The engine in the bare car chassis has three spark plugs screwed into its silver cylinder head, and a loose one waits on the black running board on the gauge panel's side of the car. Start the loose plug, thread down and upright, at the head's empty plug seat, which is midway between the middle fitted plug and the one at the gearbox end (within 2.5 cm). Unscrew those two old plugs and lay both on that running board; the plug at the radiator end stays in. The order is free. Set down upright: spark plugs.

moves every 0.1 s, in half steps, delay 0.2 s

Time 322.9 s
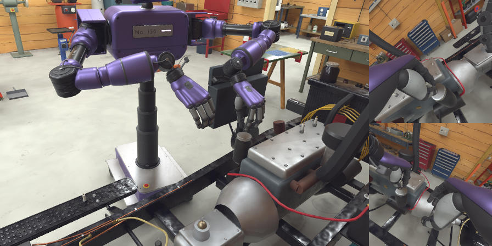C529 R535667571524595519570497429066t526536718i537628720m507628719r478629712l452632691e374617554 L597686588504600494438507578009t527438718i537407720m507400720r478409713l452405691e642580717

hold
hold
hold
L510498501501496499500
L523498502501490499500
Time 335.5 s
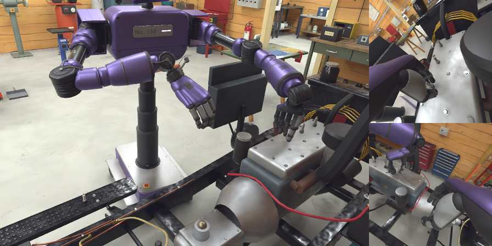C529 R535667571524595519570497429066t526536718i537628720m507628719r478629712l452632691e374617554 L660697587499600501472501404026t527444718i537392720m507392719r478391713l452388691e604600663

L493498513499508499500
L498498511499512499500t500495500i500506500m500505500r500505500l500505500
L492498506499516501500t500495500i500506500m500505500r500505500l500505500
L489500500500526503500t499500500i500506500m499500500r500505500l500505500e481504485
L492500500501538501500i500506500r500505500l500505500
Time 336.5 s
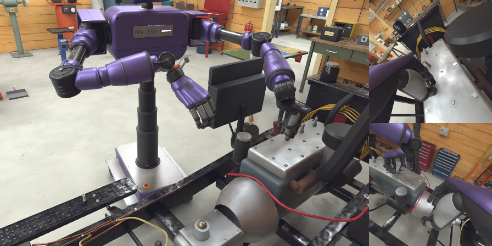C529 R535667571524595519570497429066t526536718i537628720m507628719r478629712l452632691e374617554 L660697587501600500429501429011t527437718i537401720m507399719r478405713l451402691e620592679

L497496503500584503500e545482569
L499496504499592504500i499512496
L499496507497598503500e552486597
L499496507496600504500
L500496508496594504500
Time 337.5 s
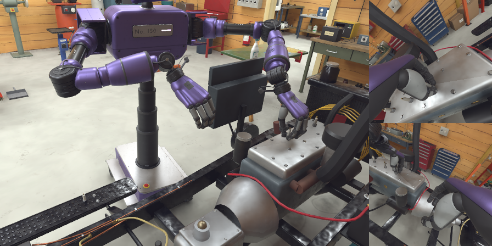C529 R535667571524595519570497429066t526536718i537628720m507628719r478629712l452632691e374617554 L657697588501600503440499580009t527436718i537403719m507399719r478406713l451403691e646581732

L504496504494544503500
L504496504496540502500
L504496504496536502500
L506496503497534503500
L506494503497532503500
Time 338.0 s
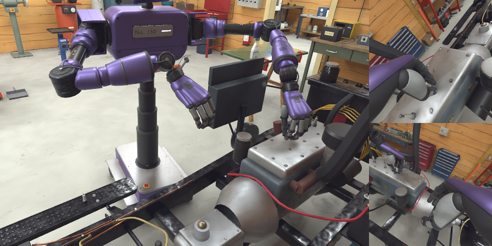C529 R535667571524595519570497429066t526536718i537628720m507628719r478629712l452632691e374617554 L657697588501600502477499597009t528436717i537403719m507400719r478406713l452403691e647582738

L504496501499532501500
L504494501499534501500t499480494i499509497e493536463
L504494501499536501500
L506496500499538501500
L506496500499542501500
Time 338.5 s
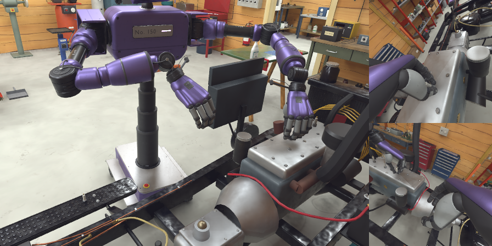C529 R535667571524595519570497429066t526536718i537628720m507628719r478629712l452632691e374617554 L658697589501600501516499599009t528436718i538403719m507400719r478406713l452403691e648589738

L506496500499548501500
L504496498499552501500
L506496497501556501500e463538378
L506496497503560500500
L503494497503560500500
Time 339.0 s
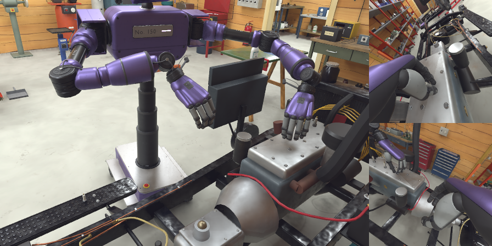C529 R535667571524595519570496429066t526536718i537628720m507628719r478629712l452632691e374617554 L658697590500600499561501580009t528436718i538403719m507399719r478406713l452403691e645599727

L503494497503554500500t500480493i498511496
L500492497504544498500
L496488499504534496500
L494486500504520496500
hold
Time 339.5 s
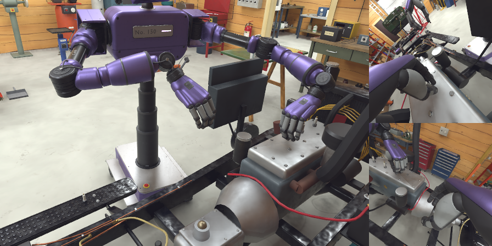C529 R535667571524595519570497428066t526536718i537628720m507628719r478629712l452632691e374617554 L659697590499600499589502545008t530435717i537402720m507400719r478406713l452403691e637604706

L494486500503500500500
hold
hold
L494492500t498482494i499510496m500505498
L494498500t499492498i500505499m500502499
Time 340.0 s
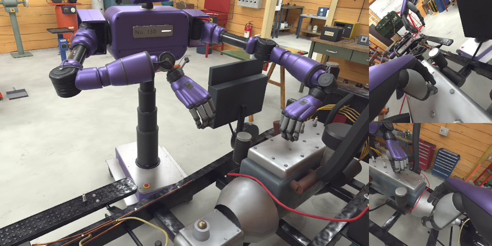C529 R535667571524595519570497429066t526536718i537628720m507628719r478629712l452632691e374617554 L659697590499600500592500539008t530435717i537402720m507400719r478406713l452403691e633604698

Lt500501500i500499500m500499500
L494496500t500502500i500498500m500498500r500498500l500498500
L496494502t500503500i499497500m500497500r500496500l500496500
L494488503t499503500i500496500m500496500r500495500l500495500
L494476503t498509500i500488500m500490500r500488500l499485500
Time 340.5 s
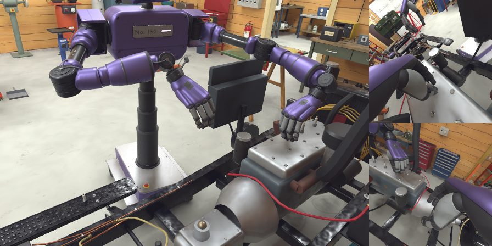C529 R535668571524595519570497429066t526536718i537628720m507628719r478629712l452632691e374617554 L659697589500600500592500539014t531439718i537400720m506398719r478404713l452401691e632604698

L496464504t497516500i499479500m500483500r500478500l498480500e467492450
L497452506t497514500i499483500m500486500l499481500e469484452
L497442506i500492500r500487500l501489500
L497428506l502495500
L500424508500496500500t499501500i500501500
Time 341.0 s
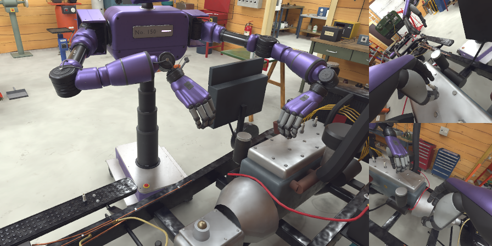C529 R535667571524595519570497429066t526536718i537628720m507628719r478629712l452632691e374617554 L659689589500600500592500539048t528454718i536380720m506381719r478382713l450379691e634600699

L516436521500486500500
L532456530500476500500
L544482538500470503500e505500515
L547498541499468504500
L547504541497466503500
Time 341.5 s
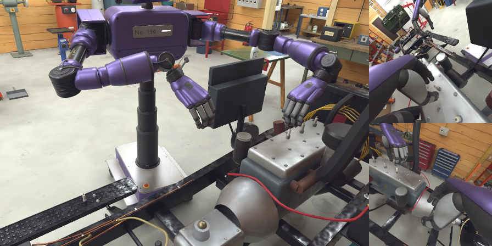C529 R535667571524595519570497429066t526536718i537628720m507628719r478629712l452632691e374617554 L665674594501600501585498553050t527456718i537380720m506380719r478379713l452376691e640591712

L545502539497466500500
L544502541497468500500
L544502541499468501500e506508522
L544504541499468501500e505504524
L544506538497470500500
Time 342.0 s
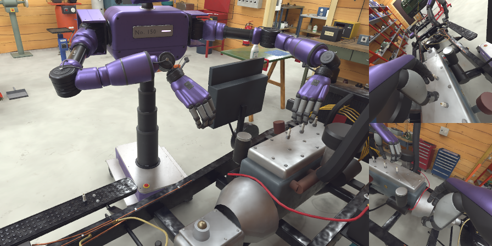C529 R535667571524595519570497429066t526536718i537628720m507628719r478629712l452632691e374617554 L677676604500600501564499577050t526456718i537381720m506380719r478379713l452376691e646591732

L538524535497474500500
L529544530497478500500
L518558519499488499500
L506556508500496500500
L497546503
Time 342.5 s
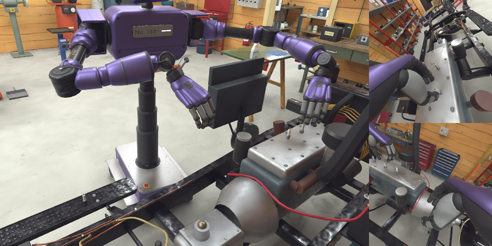C529 R535667571524595519570497429066t526536718i537628720m507628719r478629712l452632691e374617554 L687682611500600500545500589050t526456718i537381720m506380719r478379713l452376691e649592743

L496532502e490520455
L497518503
L497508503
hold
hold
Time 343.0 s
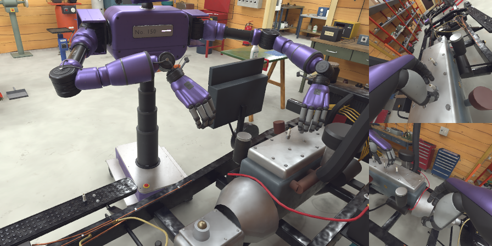C529 R535667571524595519570497429066t526536718i537628720m507628719r478629712l452632691e374617554 L687692611499600500545500589050t526456718i537381720m506380719r478379713l452376691e648597743

hold
L497510503499504499500t500495500i500505500m501504500r500504500l500504500
L496524504499510499500t500494500i500506500m501505500r500505500l500505500
L497532506500512500500t500494500i500506500m500505500r500505500l500505500
L499526504500510500500t500495500i500506500m500505500r500505500l500505500
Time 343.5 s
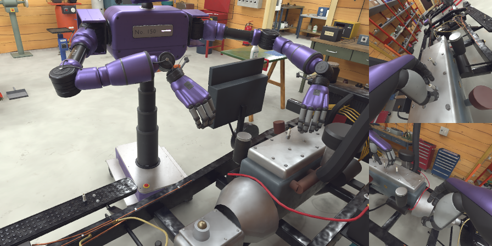C529 R535667571524595519570497429066t526536718i537628720m507628719r478629712l452632691e374617554 L686695611500600500548500588042t527452718i537385720m507383719r478382713l452379691e648598742

L497514503t500495500i500506500m500505500r500505500l500505500
L497506503t500495500i500506500m500505500r500505500l500505500
L499500501501496499500t500495500i500506500m500505500r500505500l500505500
L497500503501492499500t499495500i500506500m500505500r500505500l500505500
L497500503500488500500t499495500i500506500m500505500r500505500l500505500
